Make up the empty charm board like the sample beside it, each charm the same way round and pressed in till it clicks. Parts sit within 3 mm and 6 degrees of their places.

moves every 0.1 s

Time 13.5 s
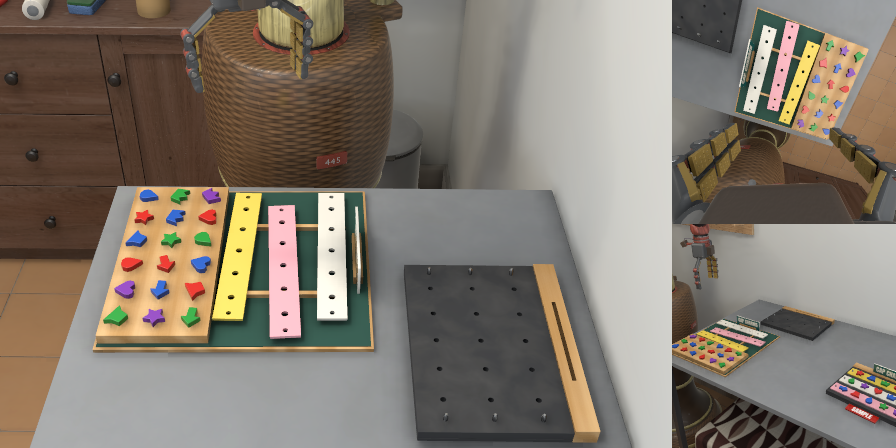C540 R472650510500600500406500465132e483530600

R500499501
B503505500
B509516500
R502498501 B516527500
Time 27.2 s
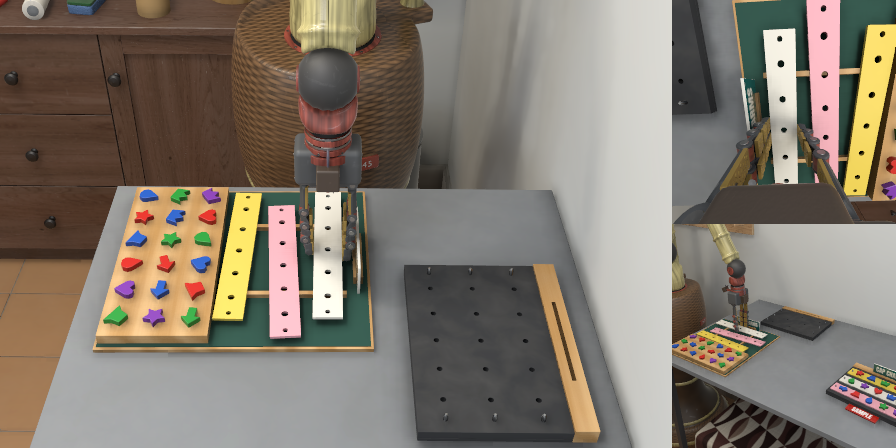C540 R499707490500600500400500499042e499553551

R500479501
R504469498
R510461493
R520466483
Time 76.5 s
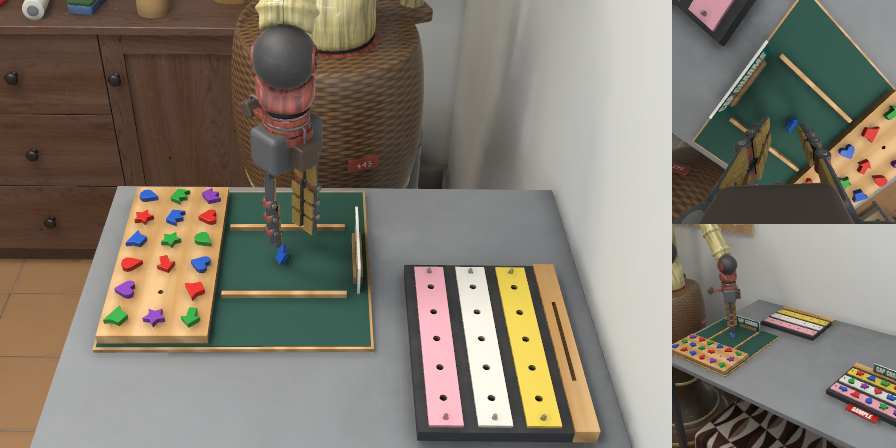C540 R485699490500600500428500430045e493551557

R498499501500480499500
R498498500500480499500
R498498500500480500500
R499498500500480500500
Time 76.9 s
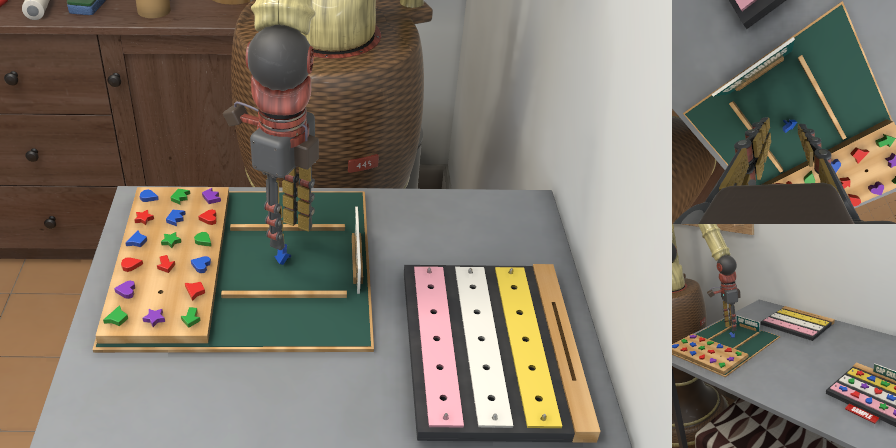C540 R484699489500600500452500412045e492551557

R499499500499481500500
R499498500499481500500
R499498501500480500500
R499498500500480500500
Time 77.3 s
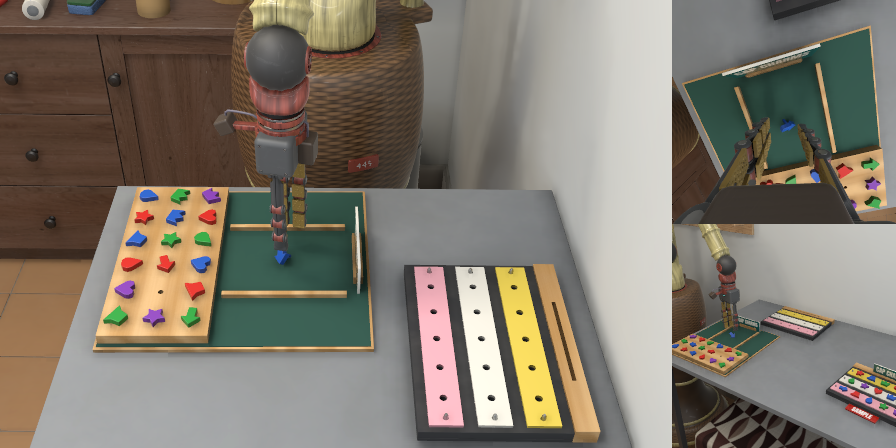C540 R483699489500600500482500402045e492551557

R499499500500481500500
R500499501500481500500
R500498501500480500500
R500498501500480500500
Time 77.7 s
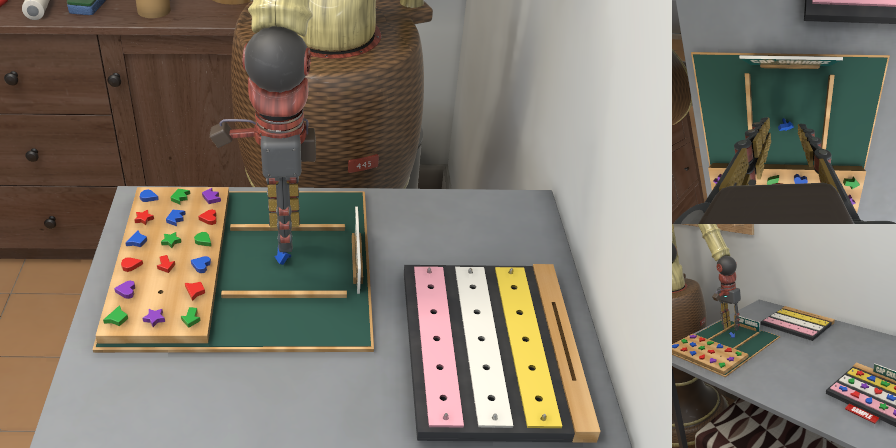C540 R483699489500600500511500401045e492551556

R499498501500480500500
R500499501499482500500
R500498501499489500500
R500498501500496500500
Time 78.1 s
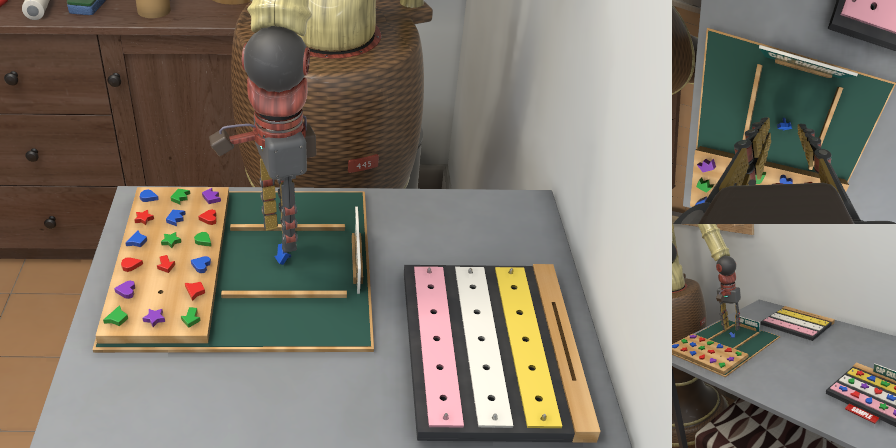C540 R483699489500600500531500405045e492551556

R500498501
hold
R501499501500500499491
R500499501504501494500
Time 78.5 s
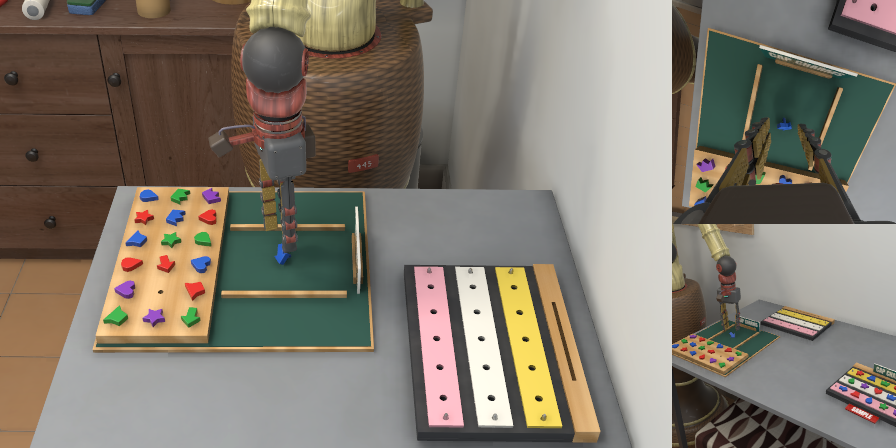C540 R483699488502600501531500405045e491551556

R498499501507502488500
R496500499509503484500
R494502498509503483500
R493502497509503483500
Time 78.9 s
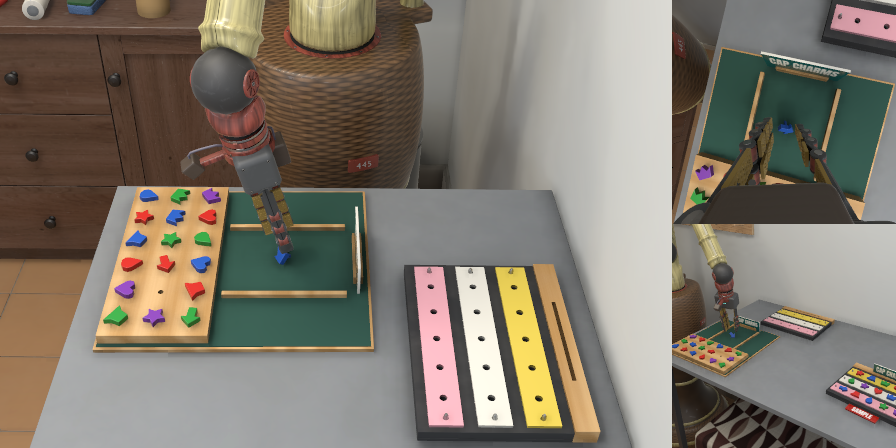C540 R481700487523596513528506404036e484556549

R494502498509503483500
R494501498509503483500
R494500498509503483500
R494501498509503484500
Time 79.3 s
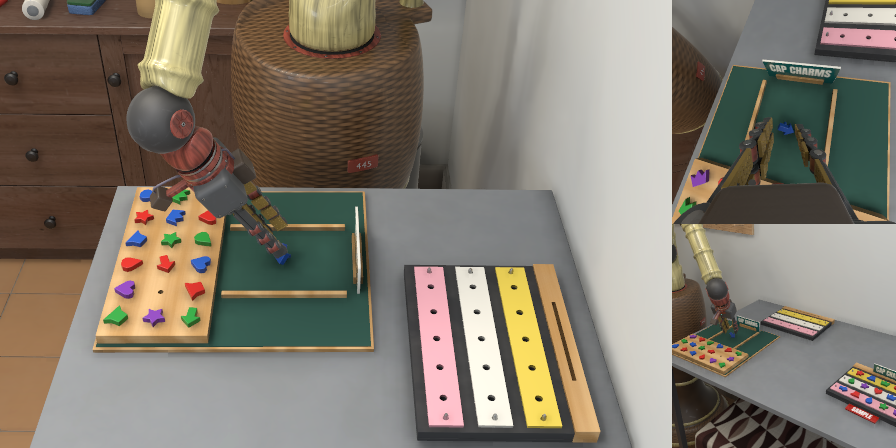C540 R478701486544587523527512404036e473567540

R495502499509503484500
R497503500509503484500
R499504501509503484500
R500503501509503485500
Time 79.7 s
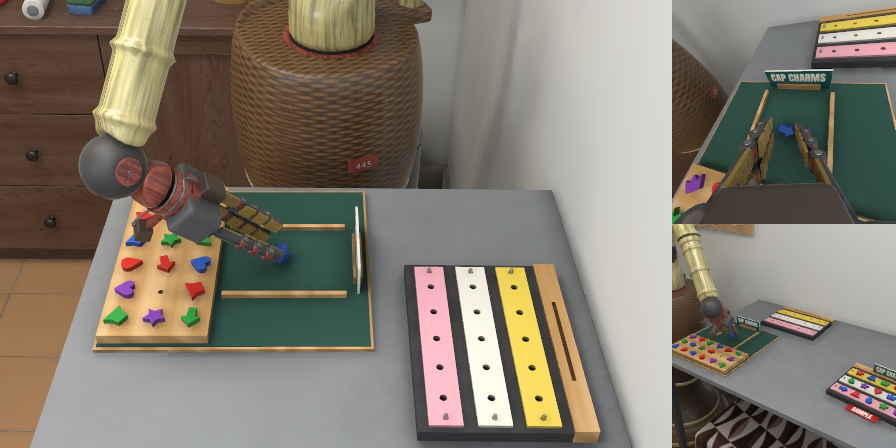C540 R477703485565568532527519406036e463580532

R501503502508502487500
R501502502504501492500
R502502502
hold
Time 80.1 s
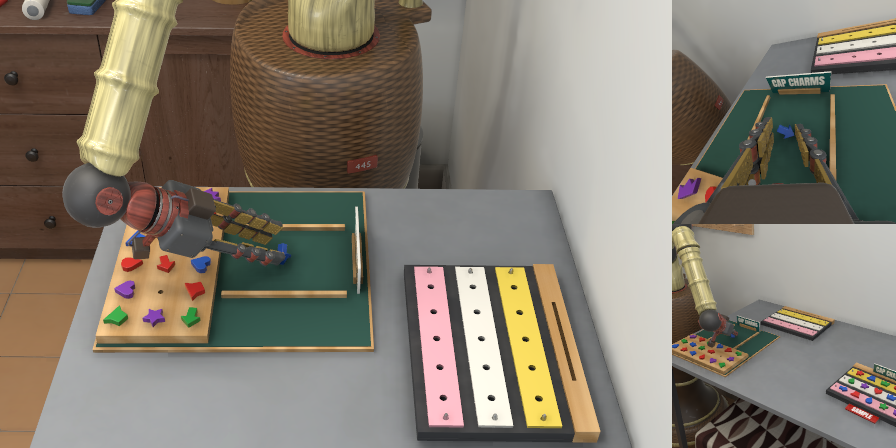C540 R477704485572560535527522406036e458588528

hold
R500499501
hold
hold
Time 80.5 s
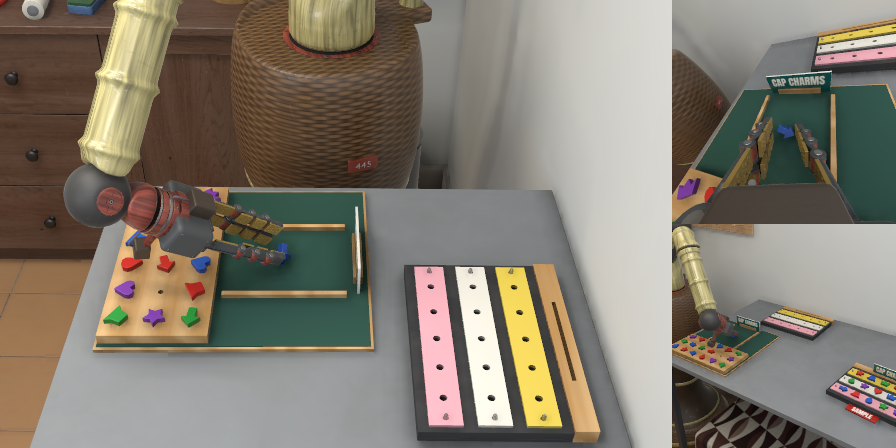C540 R477704485572560535527522406036e458589528

hold
R502499502
R504500503
R505502503
R505502503
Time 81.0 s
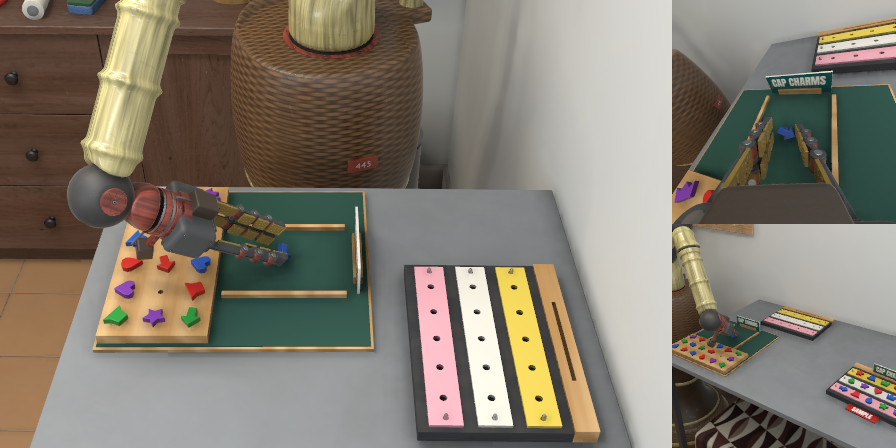C540 R478705486572560535527522406036e459589528

R504502502
R504502502
R505502503
R505502503
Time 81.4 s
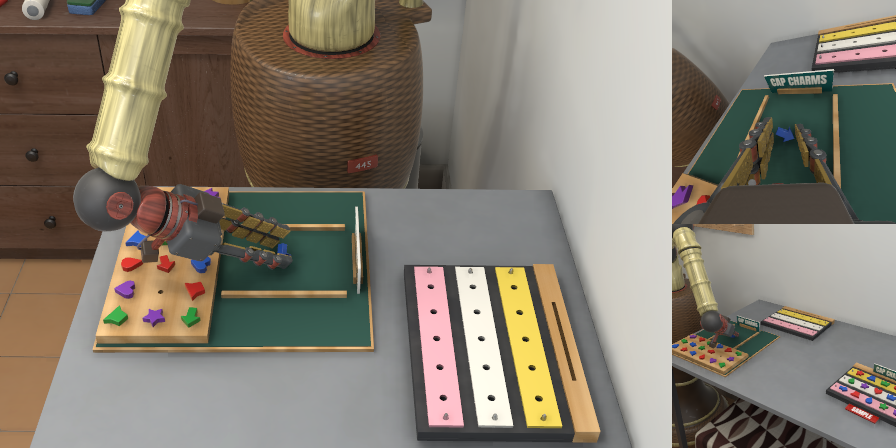C540 R479707486572560535527522406036e459589527

hold
R502499502
hold
hold
R501499501500500500477
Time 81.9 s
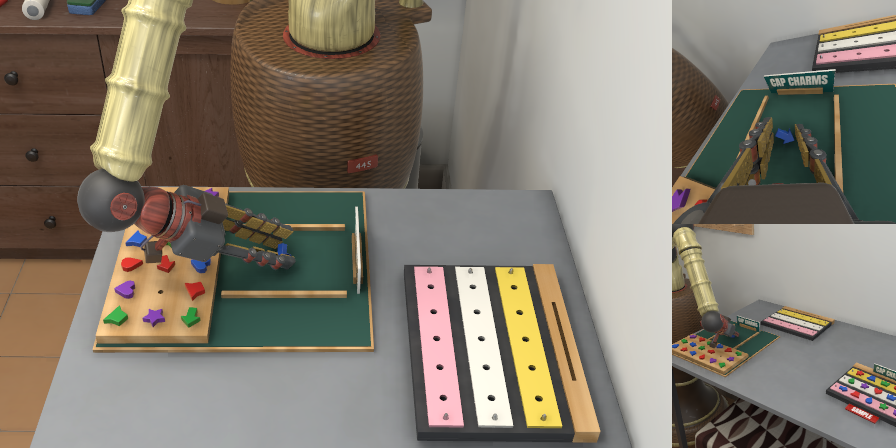C540 R480707486572560535527522406036e460589527

hold
hold
hold
R500498502
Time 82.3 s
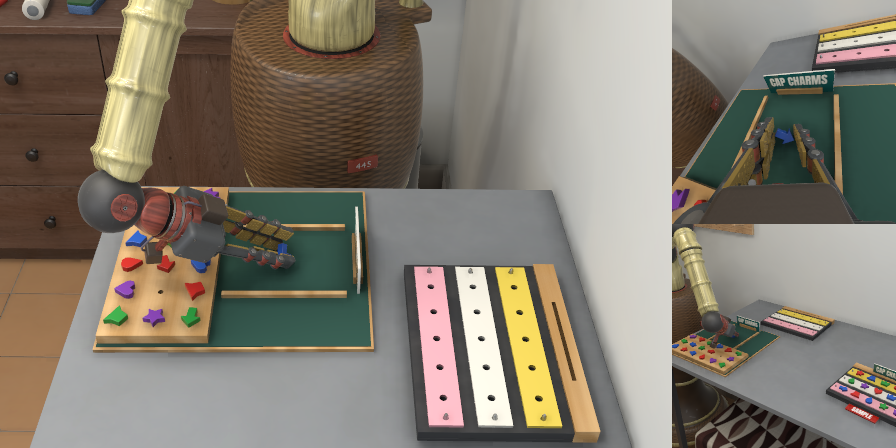C540 R480708486572560535527522406029e460589527

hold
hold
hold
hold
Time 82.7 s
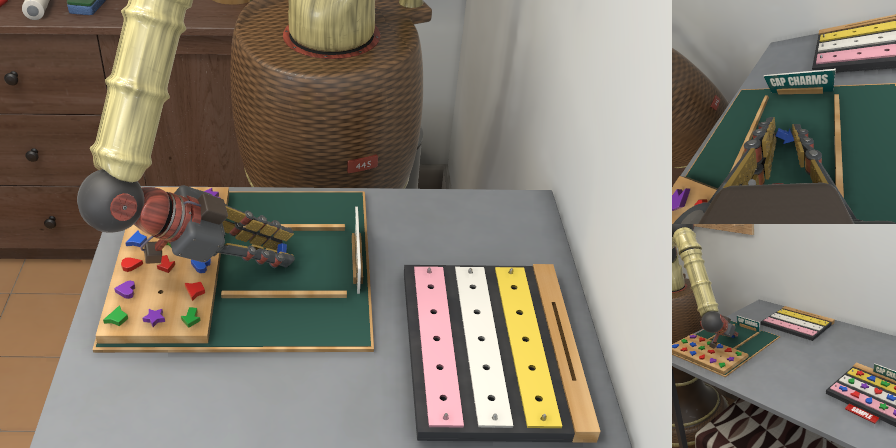C540 R480708486572560535527522406027e459589527

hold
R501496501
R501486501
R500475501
